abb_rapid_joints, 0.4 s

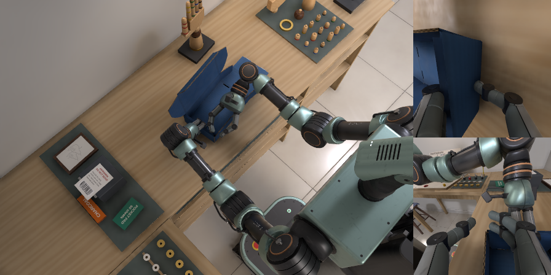R joints 30 -7 69 64 -105 8, 519 29 111, -23 90 -37, 97 23 -6, 22, tips 0 -20 145, 12 19 147, -12 20 147. L joints 31 -8 71 23 -96 -75, 593 60 16, 7 -50 -86, -11 86 -50, 3, tips 0 -6 139, 12 -26 146, -12 -26 145. Torso joints 682. Base. Camera 158 432 1402, 27 -26 -93, -71 -71 -1
T_ROB_R: MoveAbsJ [30.5,-6.8,69.2,64.3,-104.6,8.4], vmax, fine, tool0;
T_ROB_R: g_MoveTo 22.1;
T_ROB_R: Set_thumb [0.0,-19.8,145.4];
T_ROB_R: Set_index [11.5,19.2,147.0];
T_ROB_R: Set_middle [-11.5,19.6,147.0];
T_ROB_L: MoveAbsJ [31.5,-7.8,71.4,22.9,-95.7,-75.2], vmax, fine, tool0;
T_ROB_L: g_MoveTo 3.1;
T_ROB_L: Set_thumb [0.0,-5.7,138.8];
T_ROB_L: Set_index [11.5,-25.8,145.5];
T_ROB_L: Set_middle [-11.5,-26.0,145.5];
Set_torso [682.4];
Set_base [0.0,0.0,0.0];

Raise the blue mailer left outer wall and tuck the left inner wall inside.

T_ROB_R: MoveAbsJ [31.1,-6.7,67.9,64.3,-104.4,7.9], vmax, fine, tool0;
T_ROB_R: Set_thumb [0.0,-19.7,145.3];
T_ROB_R: Set_index [11.5,19.1,147.0];
T_ROB_R: Set_middle [-11.5,19.4,147.0];
T_ROB_L: MoveAbsJ [31.6,-8.0,69.5,22.5,-94.7,-75.5], vmax, fine, tool0;
T_ROB_L: g_MoveTo 0.0;
T_ROB_L: Set_thumb [0.0,-15.0,132.6];
T_ROB_L: Set_index [11.5,-11.7,142.4];
T_ROB_L: Set_middle [-11.5,-12.8,142.5];
